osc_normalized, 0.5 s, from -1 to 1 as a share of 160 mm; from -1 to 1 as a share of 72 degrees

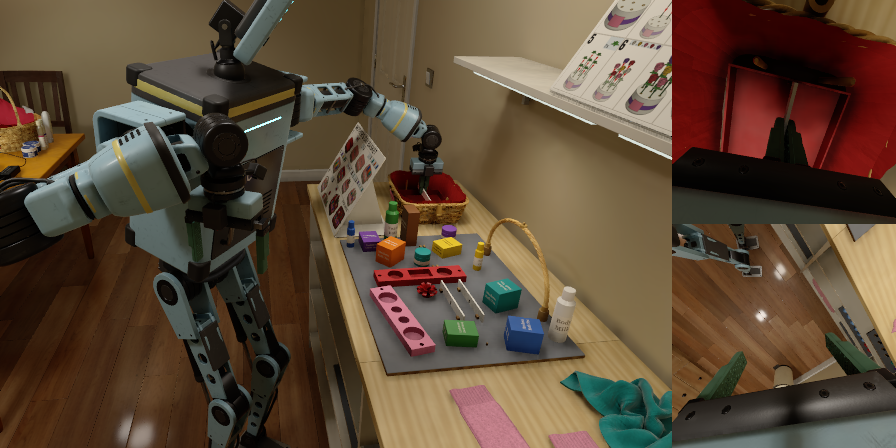R 297 -364 1140, 0 0 -100, 99 17 0, 110. L 313 748 876, -6 9 -99, 84 54 0, 3. Base. Camera 775 -951 1576, -39 81 -44, 89 45 3

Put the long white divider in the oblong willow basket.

[0.000, 0.000, 0.000, 0.000, 0.000, 0.000, -1.00, -0.015, -0.011, -0.071, -0.005, 0.003, -0.004, 0.99, 0.000, 0.000, 0.000]
